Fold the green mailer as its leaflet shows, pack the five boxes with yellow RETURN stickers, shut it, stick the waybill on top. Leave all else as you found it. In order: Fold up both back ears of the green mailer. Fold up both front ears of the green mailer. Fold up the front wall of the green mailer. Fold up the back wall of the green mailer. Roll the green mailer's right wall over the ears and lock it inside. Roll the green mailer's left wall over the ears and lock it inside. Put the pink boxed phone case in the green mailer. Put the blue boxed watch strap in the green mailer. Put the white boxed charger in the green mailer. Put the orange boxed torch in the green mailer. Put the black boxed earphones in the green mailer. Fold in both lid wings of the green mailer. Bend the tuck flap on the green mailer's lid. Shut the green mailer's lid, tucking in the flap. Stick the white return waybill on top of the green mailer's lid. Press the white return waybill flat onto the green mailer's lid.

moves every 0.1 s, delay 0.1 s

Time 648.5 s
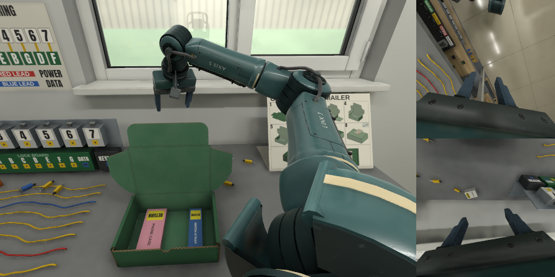C529 R474555396481587546407500463082e552528348 L389593260500600500444500417044e390530185 E446528

R508544529e506510500
R508543529501500500500
R508541529
R508543529
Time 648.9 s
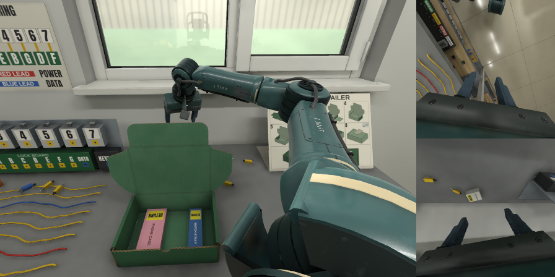C529 R478573408481587546407500463082e554533348 L389593260500600500444500417044e390530185 E446528

R508543530
R508542528
R507539526
R506536523500499500500
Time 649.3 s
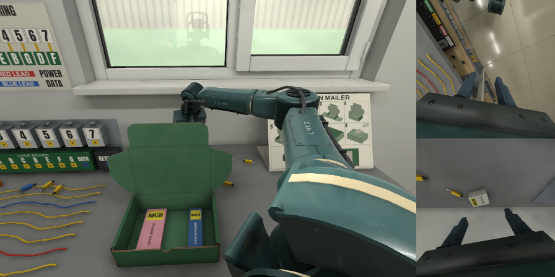C529 R481591420481587546407500463082e552538350 L389593260500600500444500417044e390530185 E446528

R504529517
R503524512
R501519507
R501514504
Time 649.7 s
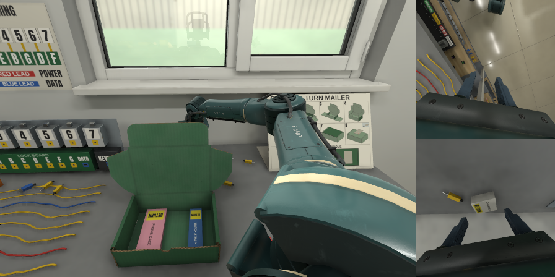C529 R483603427481587546407500463082e547541351 L389593260500600500444500417044e390530185 E446528

R500508501
hold
hold
hold
R499504499500500499496
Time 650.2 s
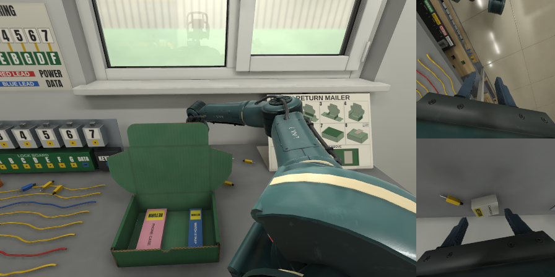C529 R483606428481587546407500463082e546542351 L389593260500600500444500417044e390530185 E446528

R498509498
R498514501501499500500
R498516504
R497514506
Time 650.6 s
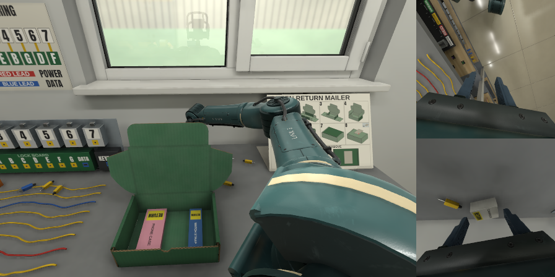C529 R482610428481587546407500462078e545543351 L389593260500600500444500417044e390530185 E446528

R497511505
R498508504
R499506503
hold
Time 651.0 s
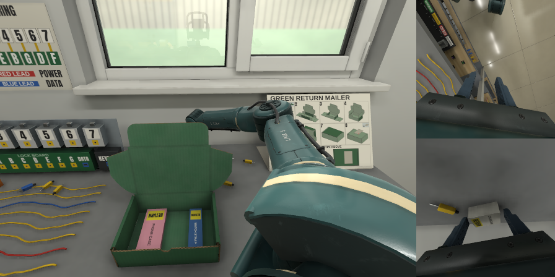C529 R481615430481586547408500462078e541545352 L389593260500600500444500417044e390530185 E446528

hold
hold
R500500501500500500475
hold
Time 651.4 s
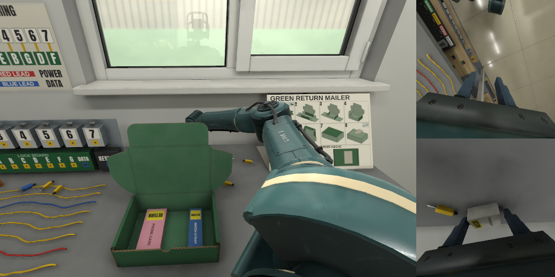C529 R481615430481586547408500462078e541546352 L389593260500600500444500417044e390530185 E446528

R500500500
hold
hold
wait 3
R500489500e500492499
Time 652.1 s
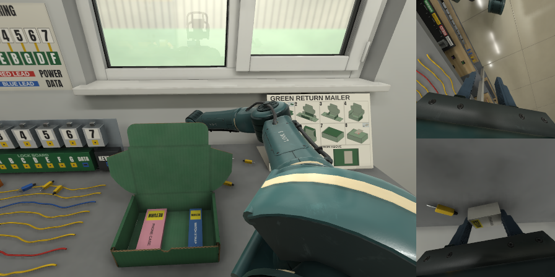C529 R481616430481586547408500462061e541546352 L389593260500600500444500417044e390530185 E446528

R499478499e503489500
R491469494
R481467489
R470466484
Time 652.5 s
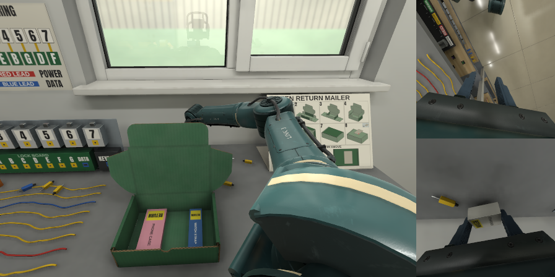C529 R480608429481586547408500462061e542542352 L389593260500600500444500417044e390530185 E446528

R462467479
R458468477
R457469477
R458470476
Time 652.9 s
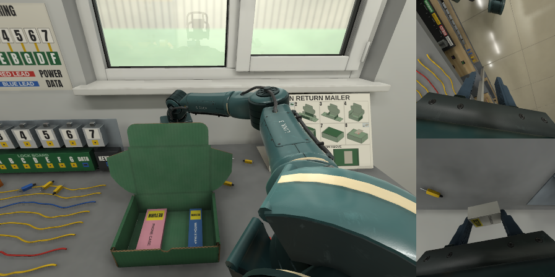C529 R465594421481586547408500462061e536537352 L389593260500600500444500417044e390530185 E446528

R458470475
R459470474e471482495
R460469473
R462468471
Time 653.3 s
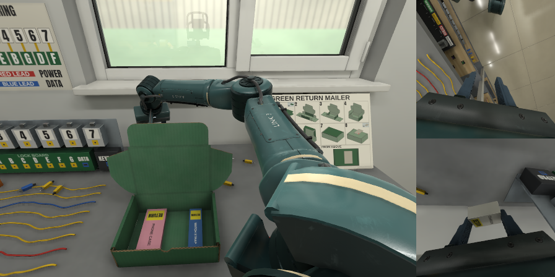C529 R448581411481586547408501462061e525530351 L389593260500600500444500417044e390530185 E446528

R465469468
R468470465499500501500
R471470461
R477472457
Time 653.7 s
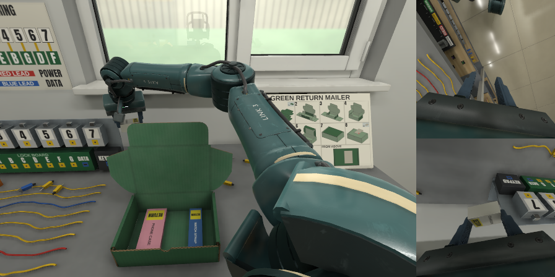C529 R433568397481586547408500462061e515523347 L389592260500600500444500417044e390530185 E446528

R483475453
R490480449
R496484446e502482493
R503490444
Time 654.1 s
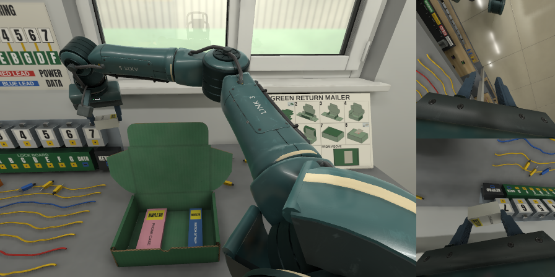C529 R426558378481586547408500462061e511517344 L389592260500600500444500417044e390530185 E446528

R508496444
R513502446
R515505446
R517509446499500500500
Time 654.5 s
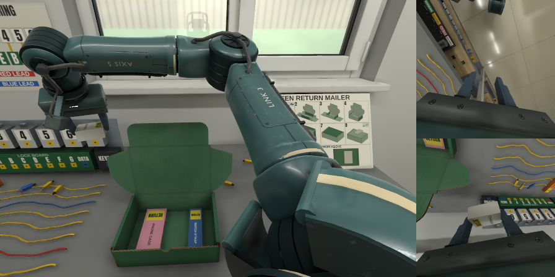C529 R429555355481586547408501462061e514511342 L389593260500600500444500417044e390530185 E446528

R518513448
R520518450e500494497
R520521451e496494496
R518524456e492497496
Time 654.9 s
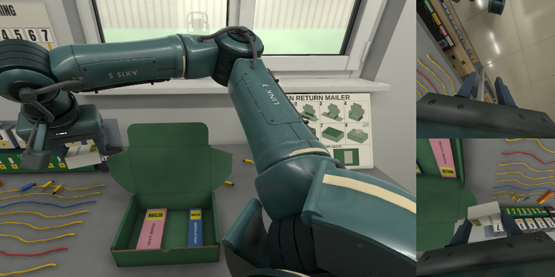C529 R437560333481586547408500462061e515509341 L389593260500600500444500417044e390530185 E446528

R516525463e490500497
R512525472e490502498
R509523480e490503499
R505519489
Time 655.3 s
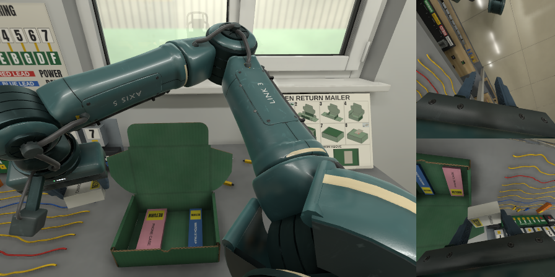C529 R444570318481586547408500462061e511508339 L389593260500600500444500417044e390530185 E446528

R502515494
R501509497
hold
hold
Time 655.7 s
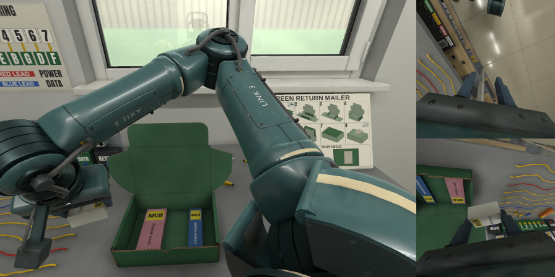C529 R446577314481586547407501462061e508510339 L389593260500600500444500417044e390530185 E446528

hold
B501501495
B505505483
B510510465
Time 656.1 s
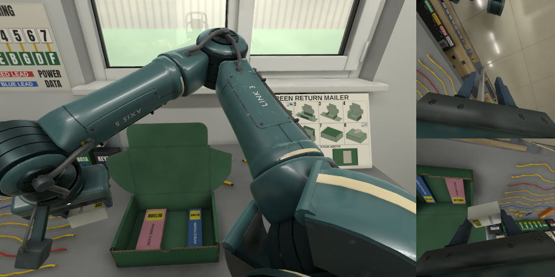C529 R446576314481586547407501462061e508510339 L389593260500600500444500417044e390530185 E446528

B514514448
B517516438
B518517433
B517516437
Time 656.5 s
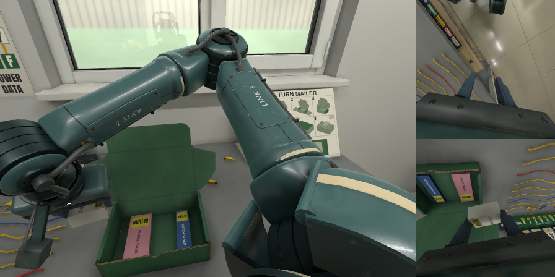C529 R446576314481586547408500462061e506510340 L389593260500600500444500417044e392530183 E446528

B514514446
B511510460
B506505478
B503503488
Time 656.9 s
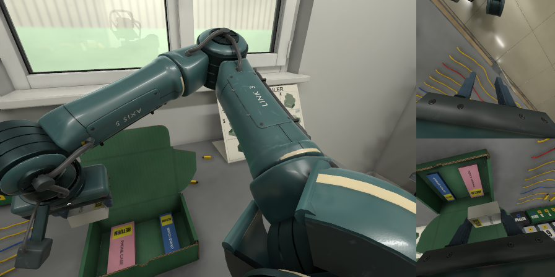C529 R446577314481586547408501462061e508510339 L390593260500600499444500417044e391530184 E446528

B503506482
B506512465
B509518448
B511522437
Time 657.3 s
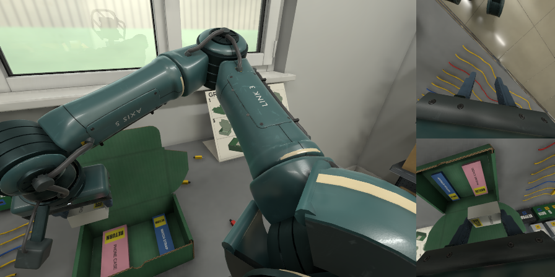C529 R446576314481586547408501462061e507510340 L389593260500600500444500417044e392530184 E446528

B512523434
B512521438
B510517449
B507512464
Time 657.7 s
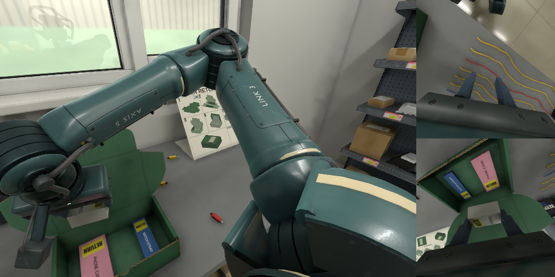C529 R446577314481586547408501462061e507510340 L390593260500600500444500417044e392530184 E446528

B503506482
B501504488
B501508479
B502515460
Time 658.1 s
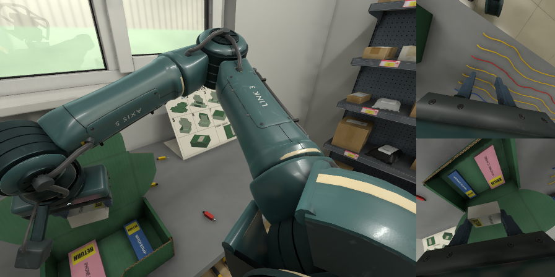C529 R446576314481586547408501462061e507510340 L389593260500600499444500417044e390530185 E446528

B504521445
B505524436
B505524434
B505522439
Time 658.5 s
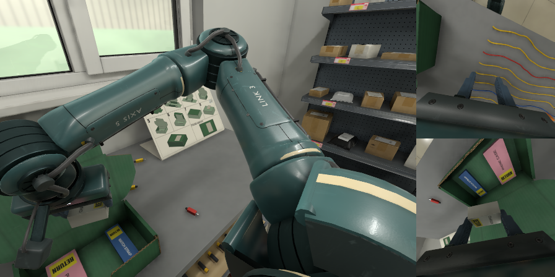C529 R446576314481586547408501462061e506510340 L389593260500600500444500417044e392530183 E446528

B504518451
B502512468
B501505486
hold
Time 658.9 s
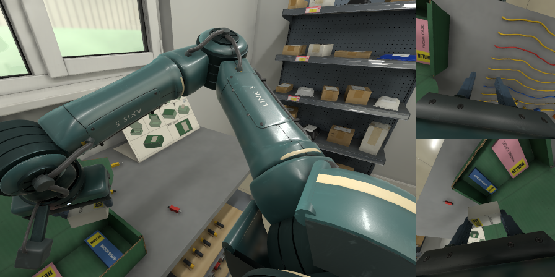C529 R446577314481586547408501462061e508510340 L390593260500600499444500417044e390530185 E446528

hold
hold
hold
hold
E502501
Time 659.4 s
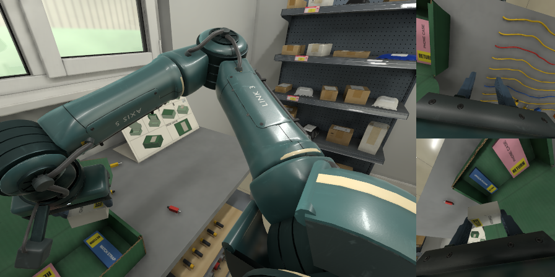C529 R446576314481586547408501462061e508510339 L389593260500600500444500417044e390530185 E446528

E515503
E541509
E575515
E607522
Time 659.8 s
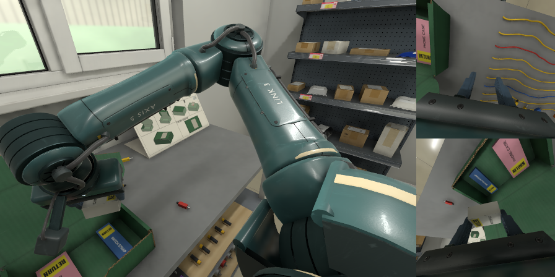C530 R454576319486586548405501470061e518509339 L393592270500600500437500423044e387530196 E451529

E632527
E647531
E651532
E643530
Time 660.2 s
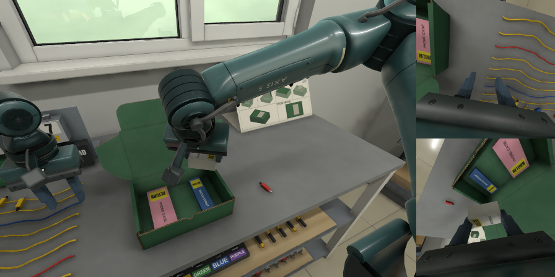C536 R510573332513586549403501524061e575507315 L432589321500600500406500467044e388527261 E482536

E624526
E594519
E558512
hold
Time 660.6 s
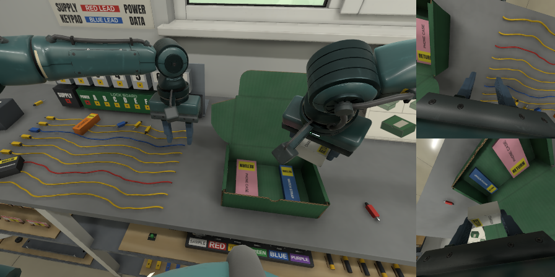C542 R561571316535586536427501569061e609504270 L488587345500600500402500517044e420524314 E511542

hold
hold
hold
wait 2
R495501504500496500500
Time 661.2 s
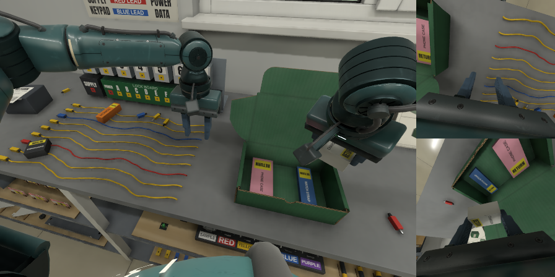C543 R566570312537586534432501573061e612504263 L495587346500600500403500524044e426524319 E515543

R490503508500490500500
R481507516500485500500
R474511523500482500500
R468514529500480500500
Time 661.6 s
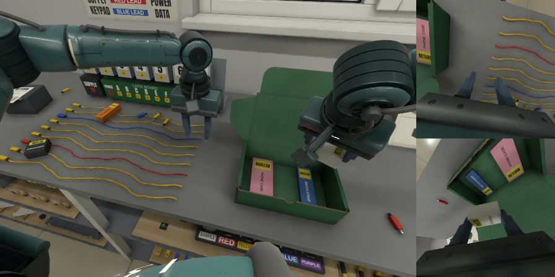C543 R562572316532587538423501564061e611505265 L495587346500600500403500524044e426524319 E515543

R466516532501479500500
R467516532501479500500
R470515528501482500500
R476515522500485500500
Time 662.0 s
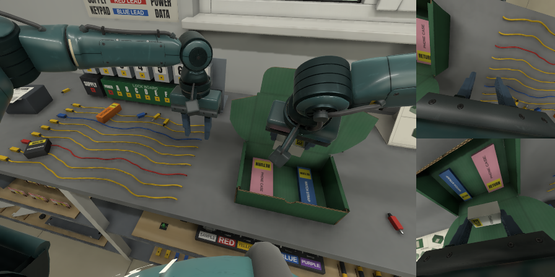C543 R549578328520587546408501539061e604510274 L495587346500600500403500524044e426524319 E515543

R483516515500489500500
R492515508500494500500
R497512503e497505504
R499507501e499500501
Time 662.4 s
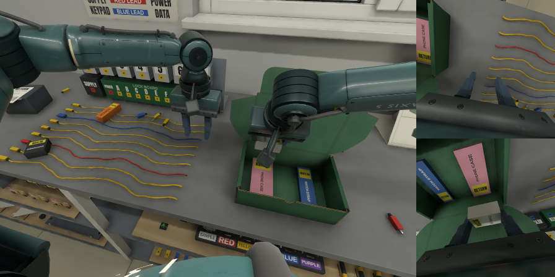C543 R541585335512587548403501524061e600515279 L495587346500600500403500524044e426524319 E515543

hold
hold
hold
R502506497
R504514494501499500500
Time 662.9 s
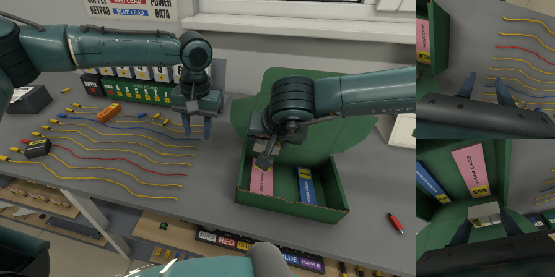C543 R541587336512587548403500524061e599515280 L495587346500600500403500524044e426524319 E515543

R504524495
R502529497500500501500
R500529499
R500525500
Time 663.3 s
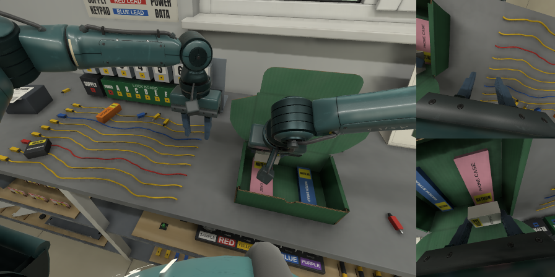C543 R542596334511586549403500523061e600519281 L495587346500600500403500524044e426524319 E515543

R500519500
R500514500
R500509500
R500506500
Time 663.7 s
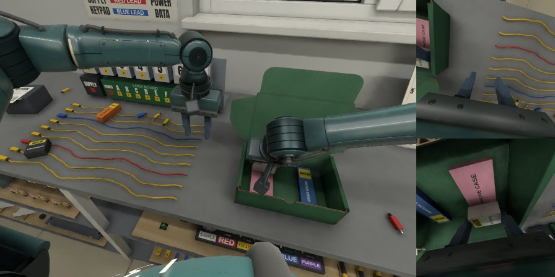C543 R542604334511587549403499523061e600524283 L495587346500600500403500524044e426524319 E515543

hold
hold
R500500501500500500500
hold
